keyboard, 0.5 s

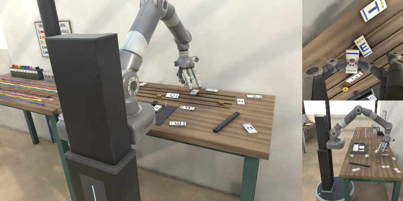R 184 464 1351, 4 100 -9, 40 -10 -91, 27, tips 0 -28 158, 30 104 172, 0 23 160, -30 102 173. Base. Camera 1382, -2 38 92, 100 6 0

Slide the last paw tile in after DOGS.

> a40 r6 s65 k1 q57 l1 x15 index 0 -3 1
